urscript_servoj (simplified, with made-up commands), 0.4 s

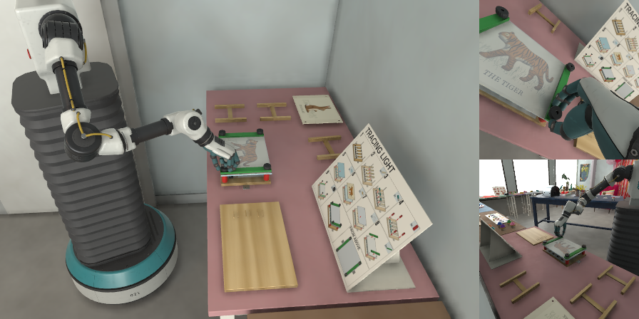R joints -13 52 107 26 -58 42, 407 -479 79, 0 0 -100, 93 -36 0, 24, tips 15 28 125, 24 66 125, 6 66 125, -10 40 66, -22 39 60. Torso joints 446. Base. Camera 51 -1410 906, 32 71 -62, 91 -40 1
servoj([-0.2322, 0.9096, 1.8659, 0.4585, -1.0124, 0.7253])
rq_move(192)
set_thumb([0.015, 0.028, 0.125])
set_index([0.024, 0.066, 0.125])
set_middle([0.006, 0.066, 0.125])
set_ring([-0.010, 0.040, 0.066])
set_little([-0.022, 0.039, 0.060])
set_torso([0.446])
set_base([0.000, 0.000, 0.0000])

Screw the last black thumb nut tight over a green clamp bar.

servoj([-0.2286, 0.9023, 1.8682, 0.4451, -1.0251, 0.7414])
rq_move(248)
set_thumb([0.017, 0.048, 0.118])
set_index([0.023, 0.054, 0.123])
set_middle([0.006, 0.056, 0.122])
set_ring([-0.010, 0.040, 0.063])
set_little([-0.021, 0.039, 0.058])
set_base([0.000, 0.000, -0.0006])
